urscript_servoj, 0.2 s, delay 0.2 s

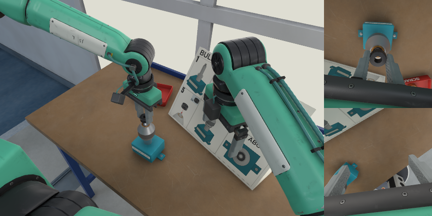R joints -31 97 54 121 107 -106 86, 407 -444 1062, 0 0 -100, -74 -67 0, 110. L joints 129 -16 -115 83 -43 66 58, 448 -217 996, -1 0 -100, 37 93 0, 29. Torso joints 553. Base. Camera 47 -446 1480, 66 28 -70, 37 -93 -2
servoj([-0.5387, 1.6965, 0.9436, 2.1104, 1.8736, -1.8528, 1.5040]) # right
rq_move(0) # right
servoj([2.2557, -0.2845, -2.0143, 1.4447, -0.7504, 1.1452, 1.0038]) # left
rq_move(188) # left
set_torso([0.553])
set_base([0.000, 0.000, 0.0000])

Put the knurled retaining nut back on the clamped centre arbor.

servoj([-0.5388, 1.6969, 0.9432, 2.1080, 1.8732, -1.8529, 1.5022]) # right
servoj([2.2584, -0.2910, -2.0291, 1.4447, -0.7385, 1.1325, 1.0907]) # left
rq_move(255) # left
set_base([0.000, 0.000, -0.0001])
